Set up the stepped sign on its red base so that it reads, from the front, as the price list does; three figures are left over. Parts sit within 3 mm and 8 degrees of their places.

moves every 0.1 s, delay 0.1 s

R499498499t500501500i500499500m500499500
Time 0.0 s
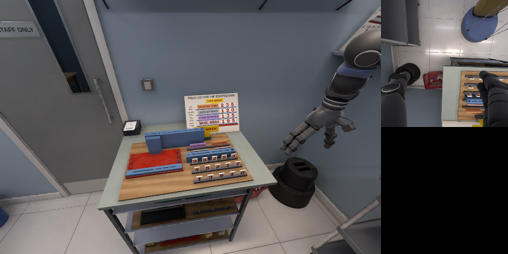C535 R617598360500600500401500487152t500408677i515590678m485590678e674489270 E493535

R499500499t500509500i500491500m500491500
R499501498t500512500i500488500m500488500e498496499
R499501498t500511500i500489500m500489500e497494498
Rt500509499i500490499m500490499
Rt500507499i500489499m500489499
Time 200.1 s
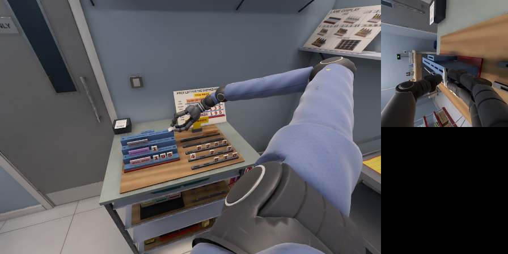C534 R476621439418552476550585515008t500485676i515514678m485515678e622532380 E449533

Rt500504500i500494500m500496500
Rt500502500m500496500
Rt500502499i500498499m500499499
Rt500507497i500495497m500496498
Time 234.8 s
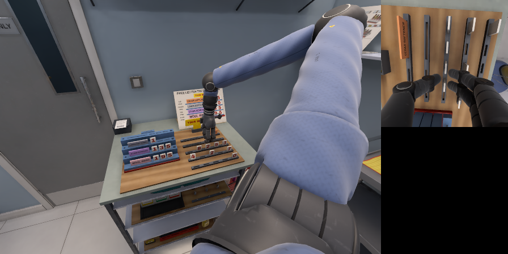C534 R526640431499600502530502405015t500481676i515518678m485518678e607499379 E449533

R501509498
R499503498
hold
hold
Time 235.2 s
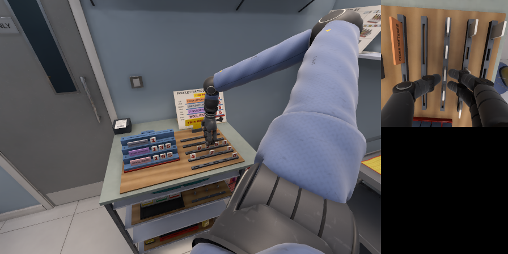C534 R527644431500600502530502405015t500481676i515518678m485518678e607502380 E449533

hold
R500504498
R500509497
R500511498
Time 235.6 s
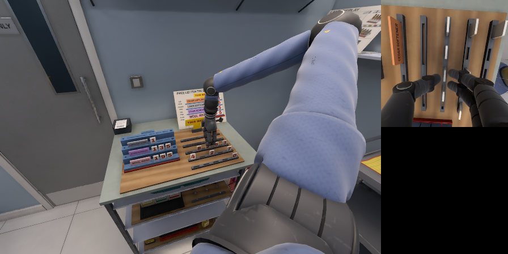C534 R527645431500600502530502405015t500481676i515518678m485518678e607502380 E449533

R500509499t500502500i500498500m500498500
R500506499
R500503498500500501500
Rt500502499i500498499m500498499
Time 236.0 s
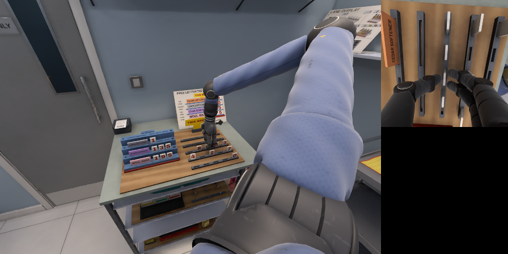C534 R527650430500600502530502405012t500482676i515516678m485516678e607506382 E449533

Rt500506498i500495498m500494498
Rt500501500i500499500m500499500
Rt500502500i500498500m500498500
Rt500501502i500498501m500498501
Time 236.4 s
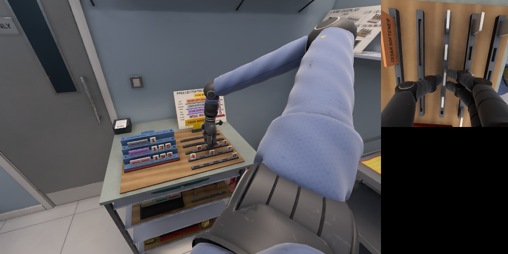C534 R527650430500600502530502405006t500485675i515514677m485513677e608506382 E449533

Ri500497501m500497501
Rt500503501i500497501m500496501
Rt500499500i500496500m500495500
Rt500502499i500499499m500498499
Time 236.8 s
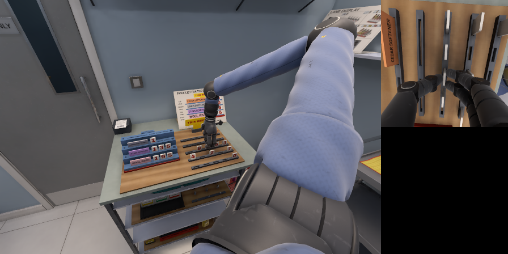C534 R527650430500600502530502405003t500486677i515512678m485511679e608506382 E449533

Rt500507497i500496498m500496498
Rt500513495i500494497m500494497
Ri500492497m500493497
Rt500511495m500492496
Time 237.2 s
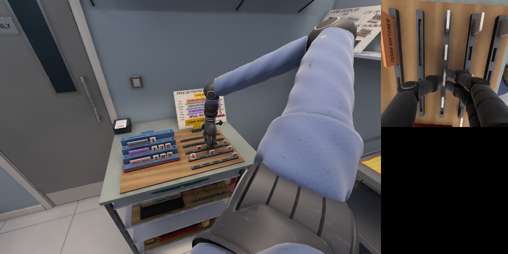C534 R527650430500600502530502405000t500488676i515511678m485510678e608506382 E449533

Ri500491496m500491496
hold
hold
R500496499
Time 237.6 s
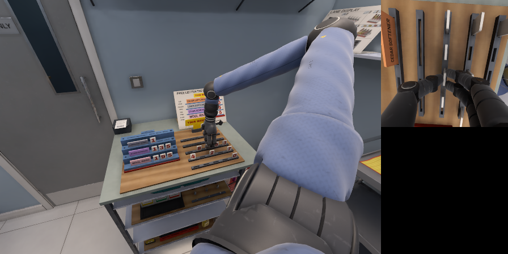C534 R527650430500600502530502405000t500488676i515511678m485510678e608506382 E449533

R500493499
R500490499
R500489498
R500486498
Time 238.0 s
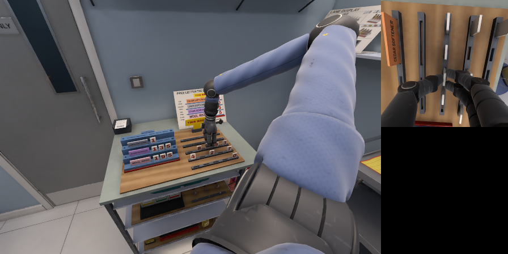C534 R527647430500600502530502405000t500488676i515511677m485510678e608505381 E449533

R500483499
R500481499
R497481498
R487476496501500500500
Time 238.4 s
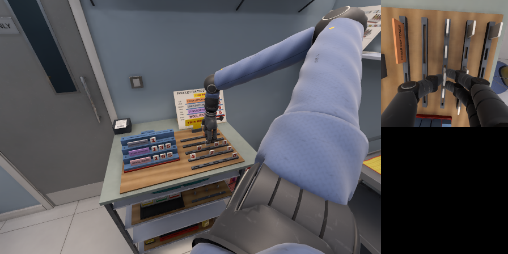C534 R527641430500600502530502405000t500488676i515511677m485510678e608500379 E449533

R475471494
R460472490502500500500e482494509
R448478488503499501500e473496515
R443482487503499501500e467494517
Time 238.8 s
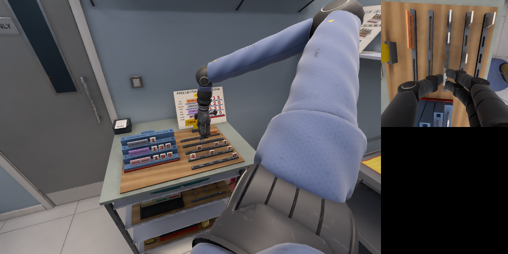C534 R514630428499600505530505405000t500488676i515511677m485510678e604496379 E449533

R443482487502499501500e463490516
R443481486503499502500e460485513
R442481486503500502500
R442481486503500502500
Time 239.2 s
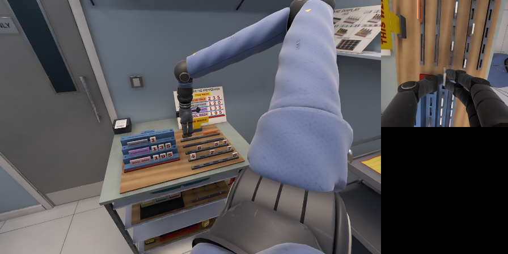C534 R489623422498600509531509405000t500488676i515511677m485510678e587490385 E449533

R443481487503499502500
R446483489503499503500
R451487491
R462500497501500502500
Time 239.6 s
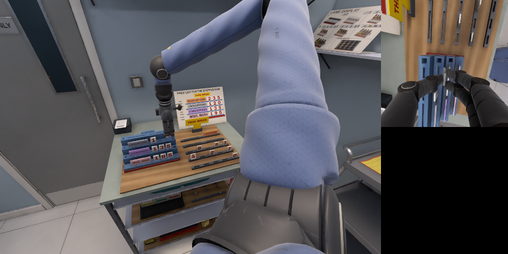C534 R465616418497599513532514406000t500488676i515511677m485510678e565480388 E449533

R474513504
R486517507501499502500
R495514506
R500507503501500501500
